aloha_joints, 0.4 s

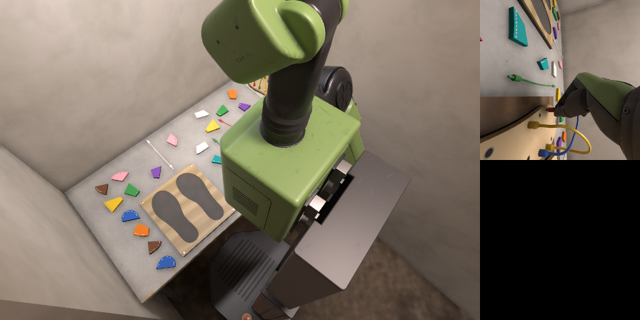R joints -29 17 88 3 -36, 343 -298 58, 53 -48 -70, 76 64 14, 0, tips 14 41 126, 17 54 126, 7 44 65, -10 42 58. Torso joints 916. Base. Camera -65 247 1105, 31 -39 -87, -77 -63 1
[-0.508, 0.298, 1.535, 0.046, -0.620, 0.00, 0.014, 0.041, 0.126, 0.017, 0.054, 0.126, 0.007, 0.044, 0.065, -0.010, 0.042, 0.058, 0.916, 0.000, 0.000, 0.000]

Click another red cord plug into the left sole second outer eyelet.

[-0.487, 0.314, 1.649, -0.263, -0.353, 0.00, 0.016, 0.052, 0.122, 0.018, 0.044, 0.123, 0.007, 0.044, 0.067, -0.010, 0.042, 0.058, 0.916, 0.000, 0.000, 0.001]
